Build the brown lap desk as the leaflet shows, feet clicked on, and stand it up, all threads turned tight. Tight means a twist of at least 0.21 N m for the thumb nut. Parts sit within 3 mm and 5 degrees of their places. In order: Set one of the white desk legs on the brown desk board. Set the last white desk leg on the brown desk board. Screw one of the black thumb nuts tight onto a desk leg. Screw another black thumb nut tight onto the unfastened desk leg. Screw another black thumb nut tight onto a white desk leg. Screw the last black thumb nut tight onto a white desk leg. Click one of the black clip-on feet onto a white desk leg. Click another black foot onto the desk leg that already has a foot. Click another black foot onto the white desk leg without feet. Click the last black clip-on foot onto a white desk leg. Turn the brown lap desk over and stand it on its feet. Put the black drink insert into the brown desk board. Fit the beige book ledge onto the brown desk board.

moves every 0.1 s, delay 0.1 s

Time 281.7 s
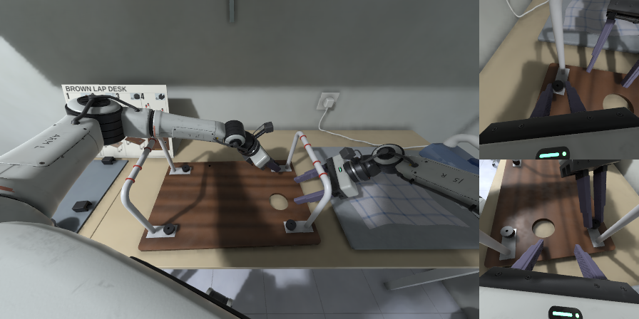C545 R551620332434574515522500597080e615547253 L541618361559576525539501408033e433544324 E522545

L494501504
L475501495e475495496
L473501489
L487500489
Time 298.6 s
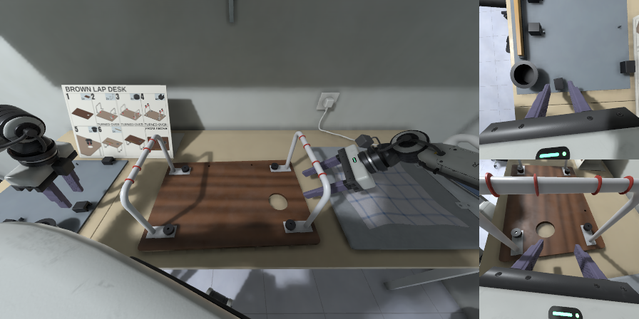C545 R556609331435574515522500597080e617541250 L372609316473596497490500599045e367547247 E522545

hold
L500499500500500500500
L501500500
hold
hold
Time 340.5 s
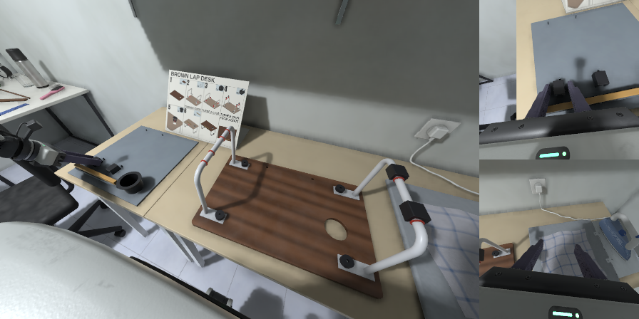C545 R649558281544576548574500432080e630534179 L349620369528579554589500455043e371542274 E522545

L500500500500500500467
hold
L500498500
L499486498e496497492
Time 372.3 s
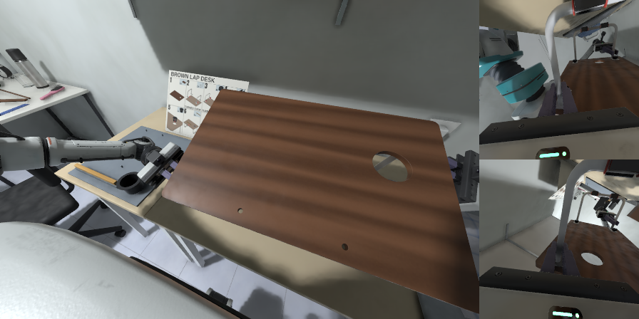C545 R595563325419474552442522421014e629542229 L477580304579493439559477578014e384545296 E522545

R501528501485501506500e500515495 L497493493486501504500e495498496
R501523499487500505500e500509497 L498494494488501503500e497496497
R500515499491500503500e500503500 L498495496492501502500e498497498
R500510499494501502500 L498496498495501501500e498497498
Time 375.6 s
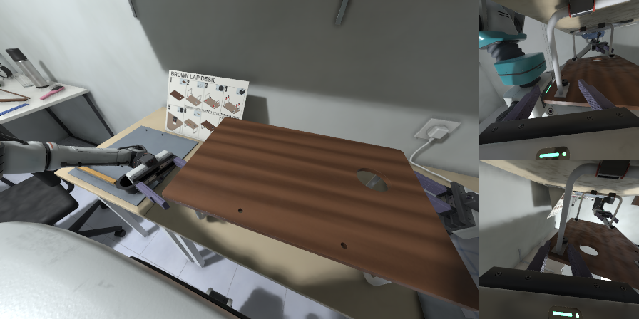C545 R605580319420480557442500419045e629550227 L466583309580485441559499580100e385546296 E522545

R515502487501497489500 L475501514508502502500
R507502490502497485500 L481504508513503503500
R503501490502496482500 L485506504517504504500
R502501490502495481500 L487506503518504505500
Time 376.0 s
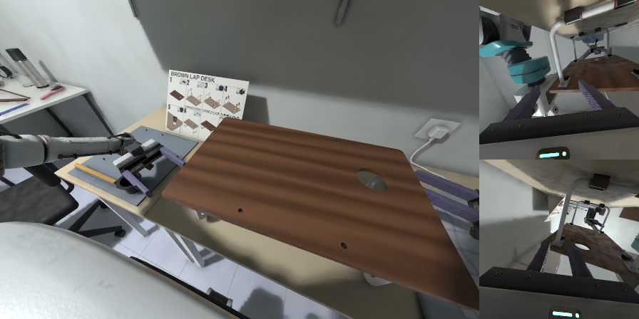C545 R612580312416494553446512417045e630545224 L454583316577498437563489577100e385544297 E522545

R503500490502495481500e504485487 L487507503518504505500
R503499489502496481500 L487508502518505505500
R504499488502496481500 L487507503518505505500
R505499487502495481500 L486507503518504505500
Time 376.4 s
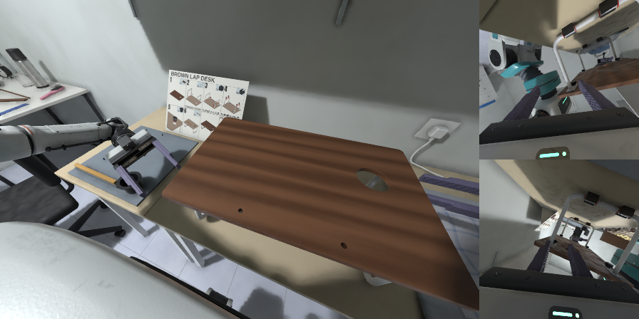C545 R614580308414515548457527414045e632540219 L448586317573519434568476569100e383542295 E522545

R506498486501495481500 L486508503518504505500
R506497484501496481500 L486507504518504505500
R507496484502496481500e502490475 L486507505518505505500
R508496485502496481500 L487507505518505505500
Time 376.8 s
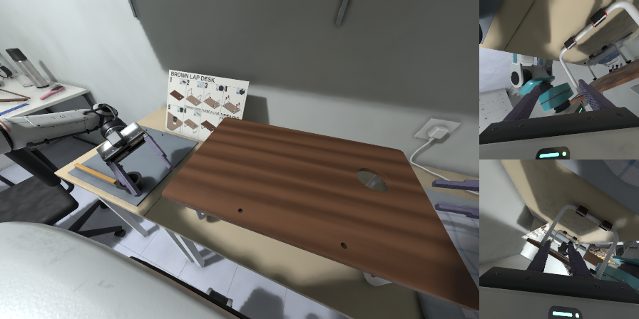C545 R616579301420542543475542413045e633531208 L441590319566545439576463554100e379539289 E522545

R509496485502495481500 L487507505518504505500
R509495485502495481500 L486506505518504504500
R509495487501496481500 L486506505518504505500
R510495488501496482500 L486506506518504505500
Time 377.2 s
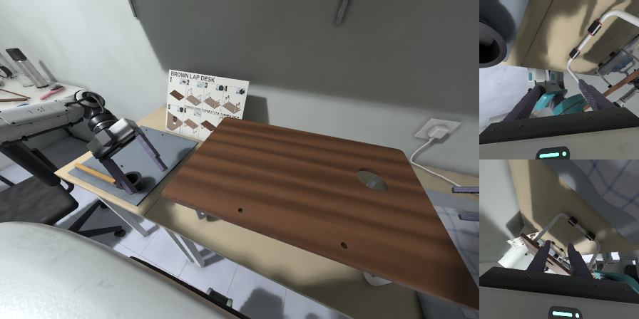C545 R620577295431560540492549413045e633528201 L436592321559563449581456539100e376538284 E522545

R510495488502495482500 L486506506518504505500
R511494489502495481500 L486506506518504505500
R511494490502496481500 L486505506518505505500
R511493491501496481500 L486505507517505505500
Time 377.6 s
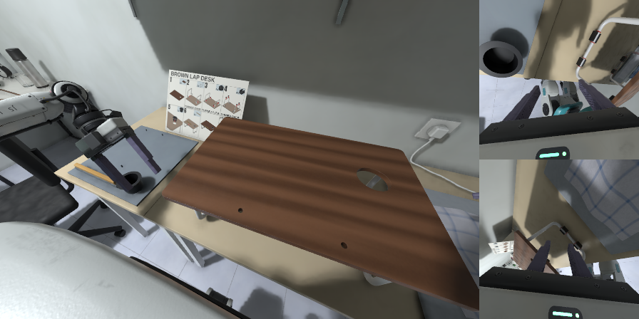C545 R625575289451578538515551415045e632527192 L429595324549581468587454519100e371537273 E522545

R512493492501495481500 L486505507517504505500
R512493494502495481500e500499496 L486505507518504505500e493506475
R512493494502496481500e498498490 L486504507518504504500
R512492494502496481500e498499490 L486504507518504504500
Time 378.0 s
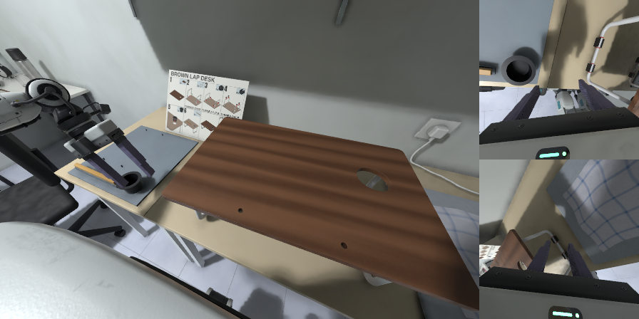C545 R630572286470587538533547418045e632527189 L423597326542590486591458503100e369538265 E522545

R513491495502495482500 L486504507518504505500
R513492496501495482500 L487503507518504505500
R513491497501496481500 L486502507518504505500
R513490497502496481500 L486502508518504505500
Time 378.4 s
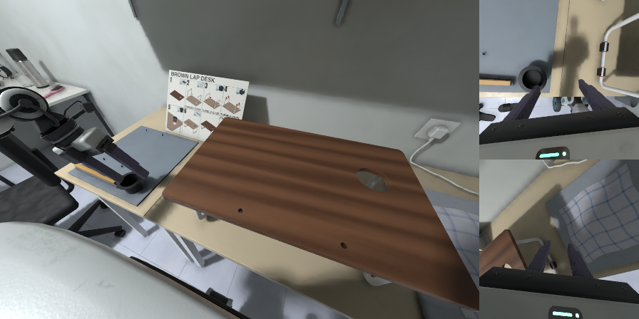C545 R636568284496592539552535422045e631527185 L417599330534593512593468484100e367541250 E522545

R514489497502496481500 L487502508518504505500
R514490498502496481500 L487502507518504505500
R513490498502496481500 L486502507518504504500e504509467
R513489497502496481500 L486501507518504504500e506511468
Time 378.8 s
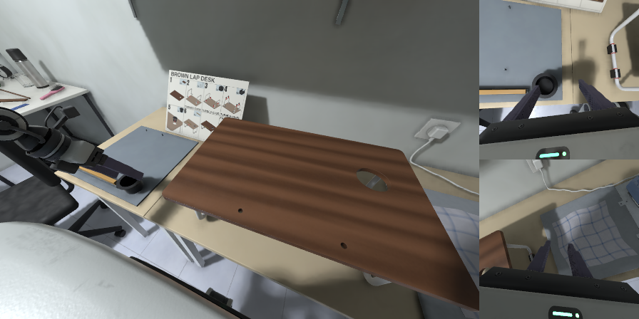C545 R642564283518589543564523427045e631529183 L411600333529590533594480472100e367543240 E522545

R512488498502495482500 L487501507517504505500e507512470
R511489498501496483500 L489501506516504505500e508512473
R510491498501497485500 L490501505514503504500
R506495499501498491500 L494500503508502502500
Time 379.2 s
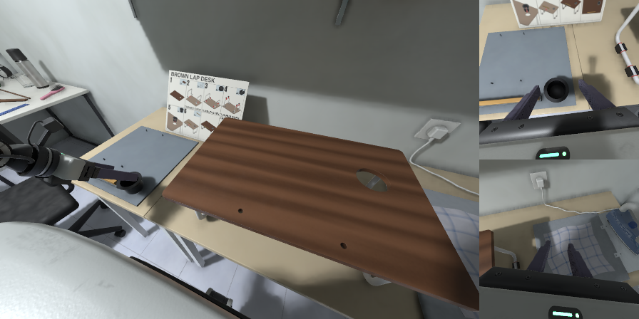C545 R647559282538579547573505431045e630532180 L406601336526580554593495463100e370548227 E522545

hold
hold
R500500500
hold
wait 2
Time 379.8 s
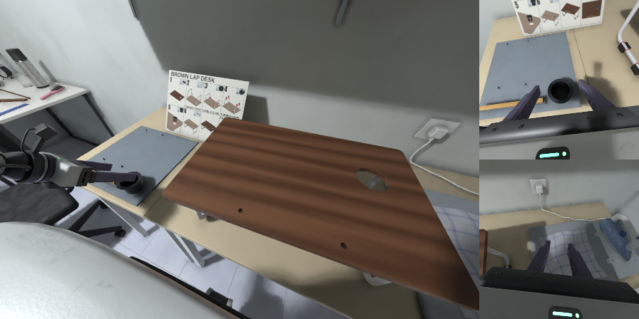C545 R649557282544576548574500433045e630533179 L404600337525577559592500461100e371549223 E522545

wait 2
L500501500
L500502501
hold
L500500500
hold
L500501500
L501511502
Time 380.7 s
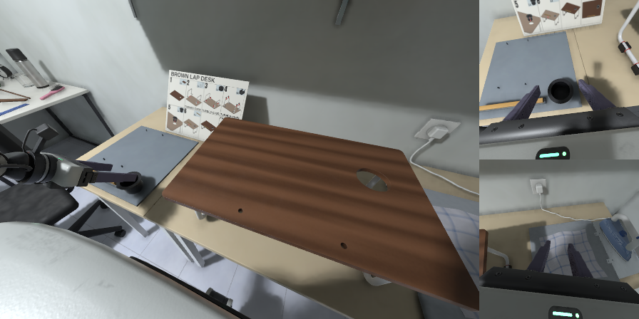C545 R649557282544576548574500433045e630533179 L404601337525577559592500461100e371549223 E522545

L502520505
L502523505
L502520504501500500500e500506505
L501511502
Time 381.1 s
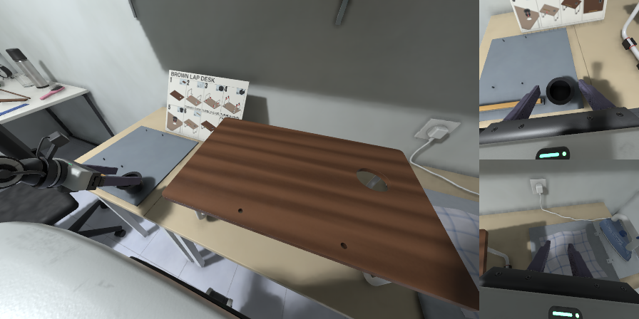C545 R649557282544576548574500433045e630533179 L405609339525577559592500461100e371550226 E522545

hold
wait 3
L500500500500500500497
hold
hold
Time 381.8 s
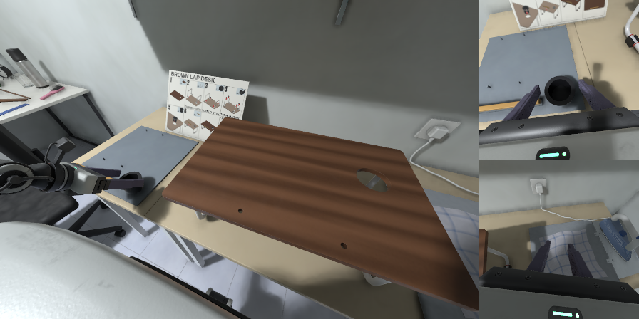C545 R649557282544576548574500433045e630533179 L405611339525576560592500461100e371551226 E522545

L500500500500500500497
hold
L500500500500500500497
hold
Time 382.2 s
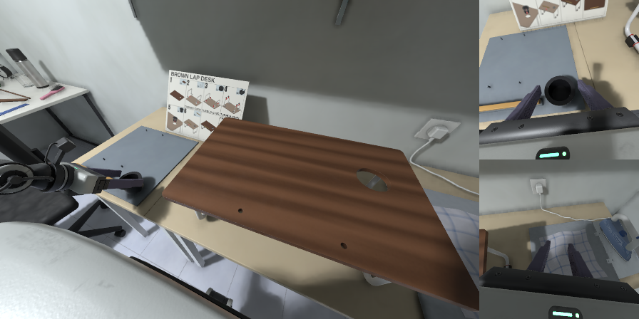C545 R649557282544576548574500433045e630533179 L405611339525576560592500461095e371551226 E522545

L500500500500500500497
hold
L500500500500500500497
hold
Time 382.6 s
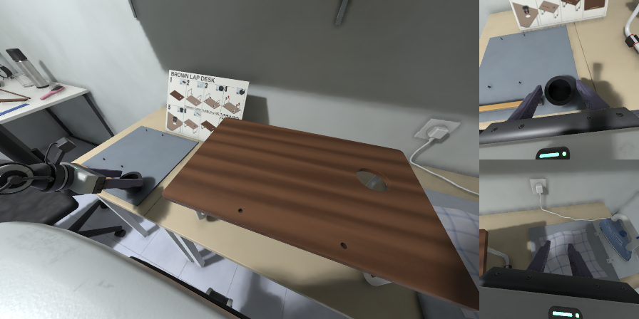C545 R649557282544576548574500433045e630533179 L405611339525576560592500461086e371551226 E522545

L500500500500500500497
hold
L500500500500500500497
hold
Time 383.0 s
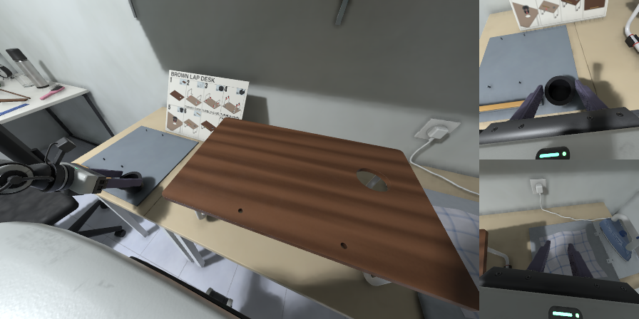C545 R649557282544576548574500433045e630533179 L405611339525576560592500461083e371551226 E522545

L500500500500500500497
hold
L500500500500500500497
L500494500
L500484500
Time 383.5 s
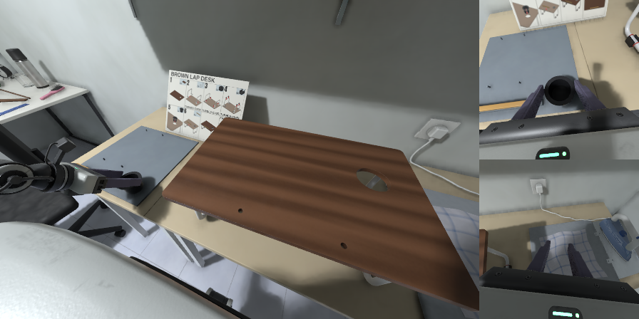C545 R649557282544576548574500433045e630533179 L405610339525576560592500461079e371550226 E522545

L500478500
L500478500
L500485500
L501493500e500501500
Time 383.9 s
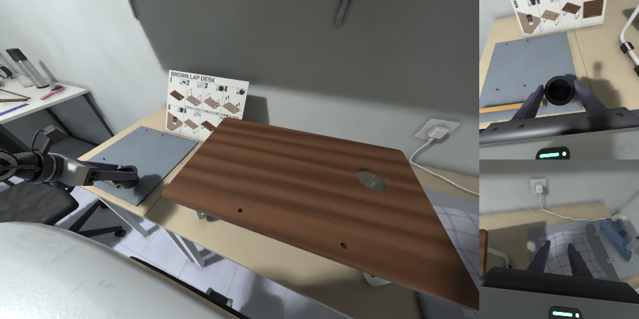C545 R649558282544576548574500433045e630533179 L405601339525576560592500461079e371548226 E522545

Le501504501
hold
hold
hold
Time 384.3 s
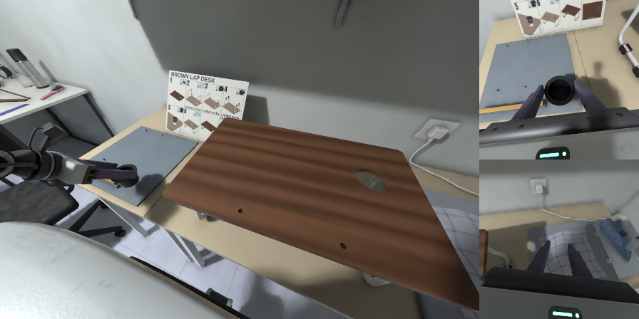C545 R649558282544576548574500433045e630533179 L405601339525576560592500461079e371550226 E522545

L513488499500503500500
L529476499500507500500
L539467499500509500500e495496519
L544463498500510500500e494496523
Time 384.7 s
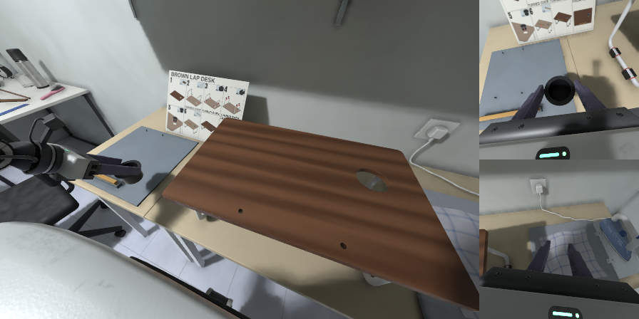C545 R649558282544576548574500433045e630533179 L416592339530576557589500453079e369548230 E522545

L546462497500511500500e495495531
L546462497500512500500e495494535
L546461498500512500500e496493541
L546462498500511499500e499490545
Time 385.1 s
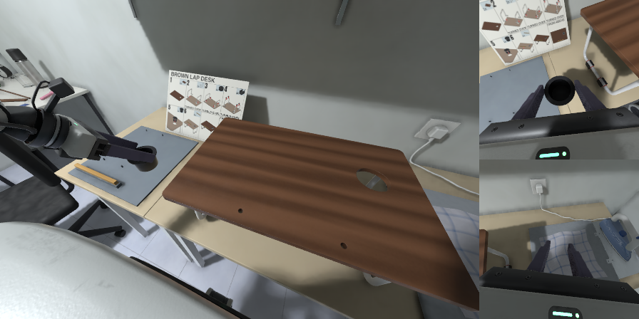C545 R649557282544576548574500433045e630533179 L436575337539577551579501439079e367545245 E522545

L547463497500511499500e502488548
L548464496500512500500e505486551
L550467495500512500500e510484553
L552472494500511499500
